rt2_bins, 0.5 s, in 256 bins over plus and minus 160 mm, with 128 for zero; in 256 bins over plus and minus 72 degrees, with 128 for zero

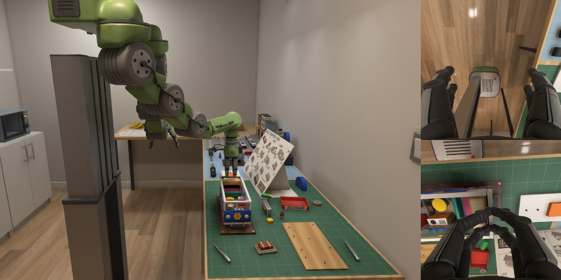R 412 273 935, 1 1 -100, 3 100 1, 0, tips 19 -3 146, 18 6 146, -18 6 147, -18 -6 146. L 65 547 1006, 0 0 -100, 100 1 0, 126, tips 18 74 147, 18 -74 147, -18 -74 147, -18 74 147. Base. Camera 273 -978 1407, 3 97 -24, 100 -3 0

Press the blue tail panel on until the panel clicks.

0 130 129 138 128 128 128 254 128 128 128 128 128 128 128 128 128 128 128 128 130 129 127 128 128 128 0 128 128 128 128 128 128 128 128 128 128 128 128 128 128 128
